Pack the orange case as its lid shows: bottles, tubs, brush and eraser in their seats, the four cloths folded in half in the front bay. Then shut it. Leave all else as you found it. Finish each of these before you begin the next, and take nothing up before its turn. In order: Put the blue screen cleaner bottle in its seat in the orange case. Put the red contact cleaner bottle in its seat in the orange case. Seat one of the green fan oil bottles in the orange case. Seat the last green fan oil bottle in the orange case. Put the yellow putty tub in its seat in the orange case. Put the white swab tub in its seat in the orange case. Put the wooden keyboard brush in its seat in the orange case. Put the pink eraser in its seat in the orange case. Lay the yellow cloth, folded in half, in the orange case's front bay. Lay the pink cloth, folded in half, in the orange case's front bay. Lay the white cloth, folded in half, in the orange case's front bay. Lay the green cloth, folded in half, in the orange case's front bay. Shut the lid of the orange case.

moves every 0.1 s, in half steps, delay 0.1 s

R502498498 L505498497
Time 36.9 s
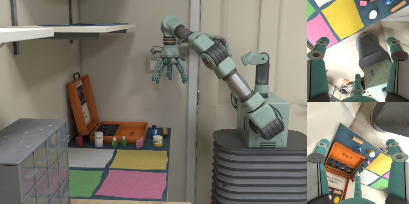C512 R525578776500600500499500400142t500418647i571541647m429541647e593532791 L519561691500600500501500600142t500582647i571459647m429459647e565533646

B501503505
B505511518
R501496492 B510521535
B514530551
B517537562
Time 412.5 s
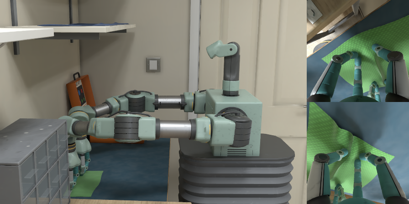C512 R424654631500600500600500491024t500464647i510507646m490505646e481586672 L420653592498600501400498508025t500546650i507496646m493496646e481583554

Lt500480498
Lt500481498
Lt500482497
Lt500482497
Lt500482496
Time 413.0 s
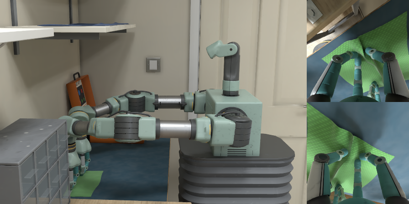C512 R424654631500600500600500491024t500464647i510507646m490505646e481586672 L420653592498600501400498508013t500528649i507496646m493496646e481583554

Lt500483496
L510508500t500483495
Lt500483494
Rt500513500i495497499m505498499 Lt500483494
Rt500510502
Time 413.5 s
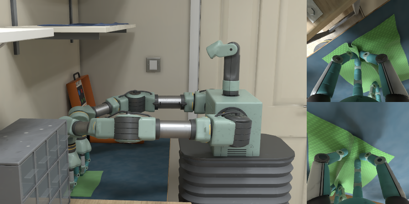C512 R424654631500600500600500491024t500464647i510506646m490505646e481586672 L420654592499600501400499509002t500512646i506495646m494496646e481583554

Rt500513501
Rt500516498
Rt500518497
Rt500519496
Rt500518495
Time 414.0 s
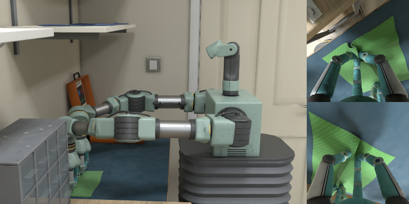C512 R423653631498600500600502491011t500476649i507504646m493503646e481586673 L420654592499600500400499509002t500510646i506493646m494494646e481583555

Rt500518495
Rt500517494
Rt500517494
hold
hold
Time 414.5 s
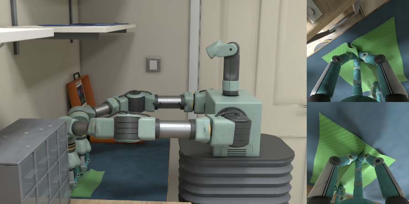C512 R423654631499600500600501491003t500489646i506506646m494506646e481586673 L420654592499600500400499509002t500509646i506493646m494493646e481583555

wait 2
R510504500 L508504499
R510502500 L508502499
R510496500 L508496499
R510490500 L508490499
R508484499i499496499 L508484499
R506480501 L508480499
R506476501 L506476501
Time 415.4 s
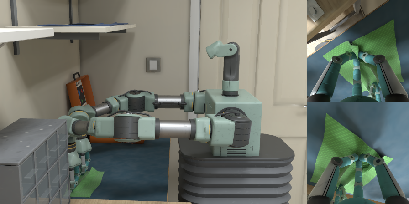C512 R424653631500600500600500491002t500493646i506507646m493507646e481585673 L421653592500600500400500509003t500509646i506493647m493493647e481582554

R506476501 L506476501
R506476501 L506476501
R506478501500500498500 L506476501
R506478501 L506476501
R504480499 L506478501498500498500
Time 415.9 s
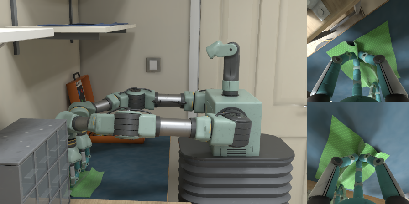C512 R425648631501600500600499491002t500493646i506507646m493507646e482582673 L421648592500600500400500509003t500508646i506493647m493492647e481579554

R504482499 L506482501
R504486501 L504486501
L504492501
hold
hold
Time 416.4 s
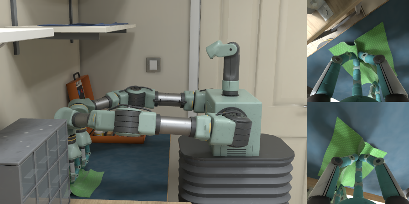C512 R425646631501600500600499491002t500493646i506507647m493507646e482581672 L422645592501600500400501509003t500508646i506493647m493492647e481578555

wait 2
R506496501 L504496501
R506492501 L504492501
R506486501 L504486501
R506474501498498500500 L506476501
R506466501 L506468501
R506456501 L506462501
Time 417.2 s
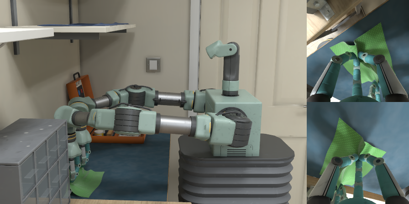C512 R425643631501600500600499492002t500493646i506507647m493507646e482580673 L422643592501600500400501509003t500508646i506493647m493492647e481577555

R506452501500500500500 L506458499
R506450501 L506456499
R506452499 L506454499500500502500
R506450501 L508456501
R508450501 L510456502
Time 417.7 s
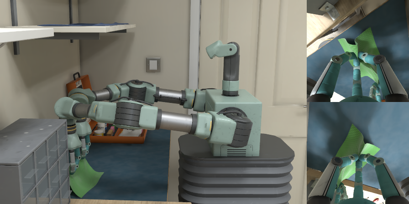C512 R425634631501600500600499492002t500493646i506507647m493507646e482574673 L422635592500600500400500509003t500508646i506493647m493492647e482572555

R509450504 L511456504500498500500
R513454504 L513458504
R519456509 L519460507
R523458510500498502500 L523460510
R524458512 L527462511
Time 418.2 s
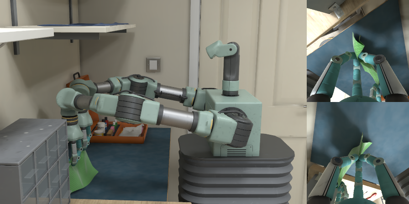C512 R427625631501600500600499492002t500493646i506507647m493507646e483568673 L424627593500600500400500508003t500508646i506493647m493492647e483566554

R526458515 L528462513500498500500
R528460515500498500500 L530464513
R530462515 L532466514
R532468514500498498500 L534468514500498500500
R532472514500498500500 L536474513
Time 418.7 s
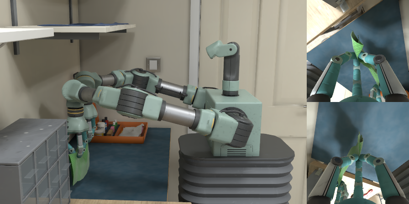C512 R432617634501600500600499493002t500493646i506507647m493507646e486561681 L430620596500600499400500507003t500508646i506492647m493492647e485560551

R536476513500496500500 L539478511502496500500
R538482513 L543482512
R542484514500496500500 L547486512500496500500
R542486514 L547486512
R543488512500496500500 L545488512500496500500
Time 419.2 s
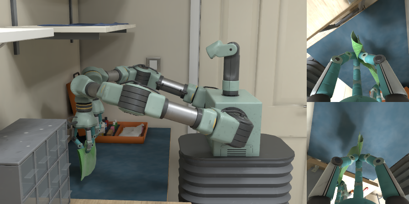C512 R439613637500600500600500496002t500493646i506507647m493507646e487559687 L437617598500600500400500504003t500508646i506492647m493492647e487558548

R539490511 L543488512
R531492510 L535492508
R523492508500498500500 L526494505500498500500
L516496503
R508496501
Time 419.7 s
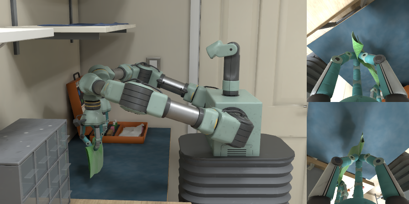C512 R445612639500600500600500497002t500493646i506507647m493507646e489557694 L444615600500600500400500503003t500508646i506492647m493492647e488556544

hold
hold
hold
hold
hold
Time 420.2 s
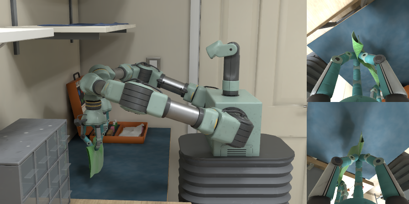C512 R445612639500600500600500498002t500493646i506507647m493507646e489557694 L444615600500600500400500502003t500508646i506492647m493492647e488555544

B500499497
B499494486
B498488469
L505496509 B497481453
B496476441
B496474436
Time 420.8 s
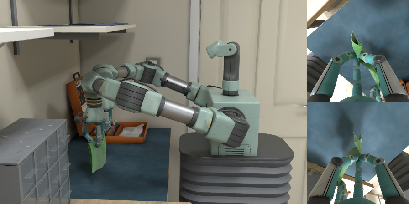C512 R448612653500600500599500489002t500493646i506507647m493507646e497557706 L444615615500600501401500511003t500508646i506492647m493492647e483555557

B496475437
B497478445
B497484459
B498491476
B500495487
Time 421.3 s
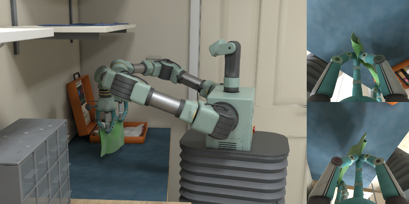C512 R461612694500600499595500469002t500493646i506507647m493507646e519557734 L450615657500600499405500531003t500508646i506492647m493492647e475555590

L499500492502500500500 B503494482
B506489466
B508484450
B509480439
L508496510 B509478436
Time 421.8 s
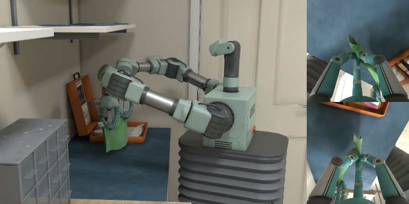C512 R469612714500600500590500457002t500493646i506507647m493507646e535557751 L452615679500600501410500543003t500508646i506492647m493492647e470556616

B508479439
B507483450
B505489465
B502495484
hold
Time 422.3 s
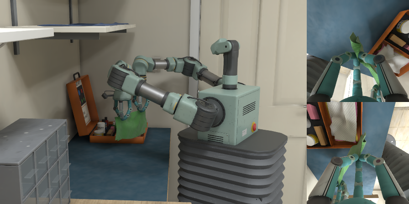C512 R485612744500600499582500442002t500493646i506507647m493507646e552557765 L463615713499600500418500558003t500508646i506492647m493492647e467555641

hold
hold
hold
hold
hold
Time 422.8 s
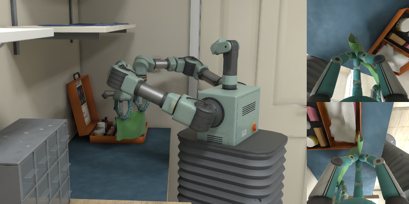C512 R485612744500600500581500442002t500493646i506507647m493507646e553557765 L463615712500600501419499558003t500508646i506492647m493492647e468555642

hold
hold
hold
hold
R499498506502498500500 L501498504502498500500
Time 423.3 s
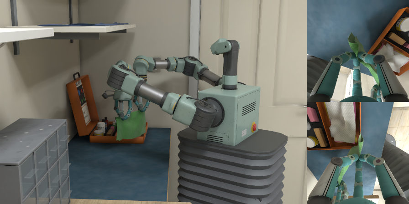C512 R485612744500600500581500442002t500493646i506507647m493507646e553557765 L463615713500600500419499558003t500508646i506492647m493492647e468555642

R493496515504494503500 L500496510504494503500
R487494528506490503500 L498494520506490503500
R479492539509486506500 L497494528507486505500
R475492548511482506500 L496494534509482508500
R470492554513480508500 L493492539511480508500
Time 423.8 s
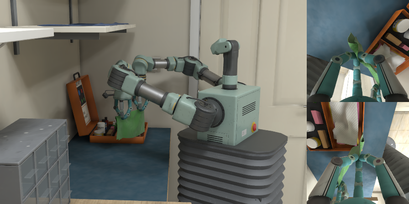C512 R482611749498600503584503447002t500493646i506507647m493507646e552556764 L462614716498600503416496553003t500508646i506492647m493492647e468556644

R470492556513478508500 L493492541512478510500
R468492555513478508500 L494492544512478510500
R468490555512478510500 L496492544512478510500
R468490555512478510500 L494490544510478510500
R468492555512478510500 L494490546510478510500
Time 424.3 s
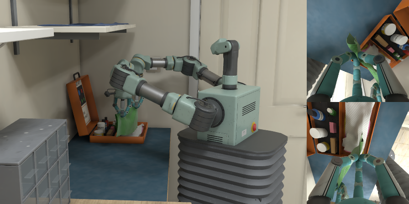C512 R476610760492599510591511459002t500493646i506507647m493507646e551556763 L460614725491599510410488541003t500508646i506492647m493492647e470556648

R468492555512480510500 L494492546510478512500
R466492555512480512500 L496492546510478512500
R466492555512480512500 L496492546510478512500
R466490555510478512500 L496492546510480512500
R466490553510480512500 L496492546508480512500
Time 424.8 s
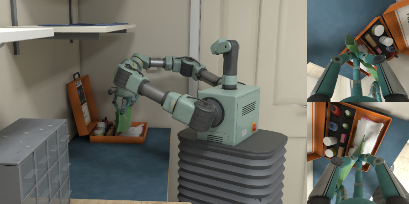C512 R468609773482597517595522476002t500493646i506507647m493507646e549558763 L458612736481597515405478523003t500508646i506492647m493492647e474557657

R467492551510480514500 L496494548508480512500
R469496551510482514500 L496496548508480514500
R470500552510484514500 L494500548508484514500
R473506550510488514500 L490506547508488514500
R476514544510492514500 L488514545508492514500
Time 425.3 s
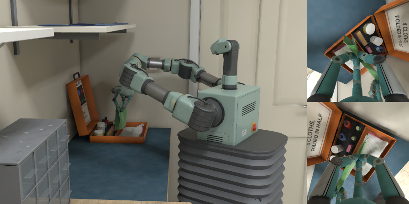C512 R461608783472594519595530489002t500493646i506507647m493507646e548561762 L457612745471594516405469511003t500508646i506492647m493492647e479558664

R481518539508496512500 L487520540508496514500
R486518532506500511500 L488518532506498511500
R492514523 L490514521505500507500
R496508511 L496508511
R500502502502500502500
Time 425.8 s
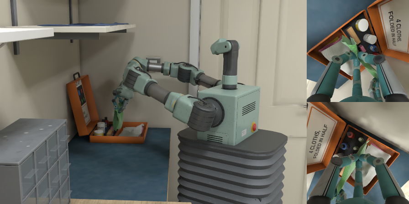C512 R456612792464591523592538494002t500493646i506507647m493507646e547566763 L454615754463591519408462506003t500508646i506492647m493492647e483562671

L500498498502500502500
hold
hold
hold
hold
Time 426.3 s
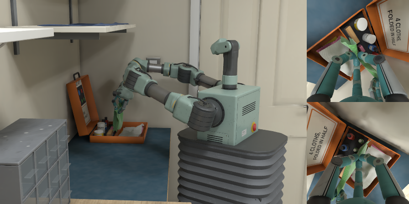C512 R456612793463590523592539494002t500493646i506507647m493507646e547566763 L454616754462590520408461506003t500508646i506492647m493492647e483562672

R503496496
hold
hold
R503500494 L503500494
R505506495 L503502494
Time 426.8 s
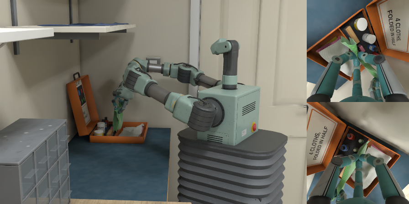C512 R456612793463590523592539494002t500493646i506507647m493507646e547566763 L454616754462590520408461506003t500508646i506492647m493492647e483562672

R505514493 L501508492
R505522493 L501514492
R504526491 L504520491
R504530491 L504524491
R506532491 L506524491
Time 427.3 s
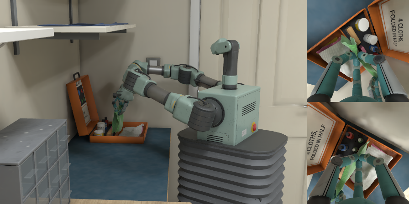C512 R456617792463590523592539494002t500493646i506507647m493507646e548569765 L454619753462590520408461506003t500508646i506492647m493492647e482564671

R506534491 L506524491
R506534491 L508522491
R508532491 L510522492
R509530494 L512520492
R513528494500500502500 L516520493
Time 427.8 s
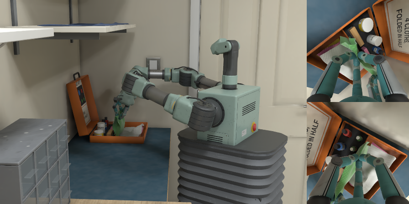C512 R457624791463590523592539494002t500493646i506507647m493507646e549572768 L455624752462590520408461506003t500508646i506492647m493492647e480566670

R519524495 L519518493
R525520496 L525518496
R529516495502500502500 L529518497500500502500
R533516496 L531518495
R535516496502500502500 L531518495
